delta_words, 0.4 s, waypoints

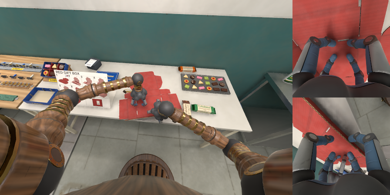R 92 760 399, -4 91 42, -99 0 -11, 70, tips 0 -45 179, 45 -1 179, 0 45 179, -44 0 179. L -59 816 523, 0 100 1, -70 -1 72, 56, tips 0 39 176, 36 0 176, -2 -37 176, -39 2 176. Base. Head 5 55. Camera 1684, 0 82 57, 100 0 0

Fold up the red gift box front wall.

R right 14 up 9 away 47 ccw 2 close 1t500499501i500500500m500499500r500500501 L down 16 near 3 tipnear 1 open 12t500505502i507499503m501493503r496498503 E500500
